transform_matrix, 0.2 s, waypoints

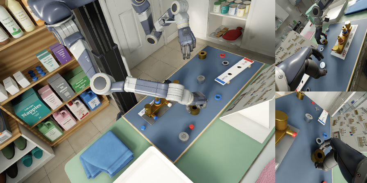R 578 57 46, 1 1 -100, 23 97 1, 46, tips 15 14 124, 24 76 126, 6 75 126, -10 40 66, -22 39 60. L 383 225 189, 0 0 -100, -82 57 -1, 38, tips 15 -20 124, 24 -73 125, 6 -74 125, -10 -41 66, -21 -39 59. Base. Camera 894 -388 780, -62 33 -71, 64 73 -22
right matrix: -0.973 0.231 0.006 0.578 0.231 0.973 0.005 0.057 -0.004 0.007 -1.000 0.046; gripper: 0.046; thumb: 0.015 0.014 0.124; index: 0.024 0.076 0.126; middle: 0.006 0.075 0.126; ring: -0.010 0.040 0.066; little: -0.022 0.039 0.060
left matrix: -0.573 -0.820 0.005 0.383 -0.820 0.573 -0.005 0.225 0.001 -0.007 -1.000 0.189; gripper: 0.038; thumb: 0.015 -0.020 0.124; index: 0.024 -0.073 0.125; middle: 0.006 -0.074 0.125; ring: -0.010 -0.041 0.066; little: -0.021 -0.039 0.059
base: 0.000 0.000 0.000

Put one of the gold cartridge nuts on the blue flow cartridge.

right matrix: -0.975 0.224 0.005 0.578 0.224 0.975 0.004 0.057 -0.004 0.005 -1.000 0.045; gripper: 0.029; thumb: 0.017 0.038 0.120; index: 0.023 0.066 0.124; middle: 0.006 0.067 0.123; ring: -0.010 0.040 0.064; little: -0.021 0.039 0.058
left matrix: -0.573 -0.820 0.005 0.383 -0.820 0.573 -0.006 0.225 0.002 -0.007 -1.000 0.189; thumb: 0.015 -0.019 0.124; middle: 0.006 -0.075 0.126; ring: -0.010 -0.040 0.065; little: -0.021 -0.039 0.060
